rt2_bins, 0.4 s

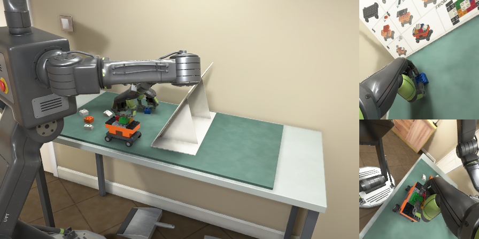R 341 -54 125, 0 0 -100, -43 90 0, 7, tips 18 31 107, 18 62 108, 7 44 65, -10 42 58, -21 41 52. L 600 97 30, -1 0 -100, -60 80 0, 11, tips 17 -28 107, 17 -66 108, 6 -44 74, -9 -40 66, -21 -39 59. Base. Camera -330 -966 693, 66 60 -45, 69 -73 4

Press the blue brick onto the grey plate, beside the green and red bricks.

0 129 130 120 128 129 128 255 128 128 128 128 128 128 128 128 128 128 128 128 128 128 128 128 128 125 128 127 129 226 128 128 128 128 128 128 128 128 128 128 128 128 128 128 128 128 128 128
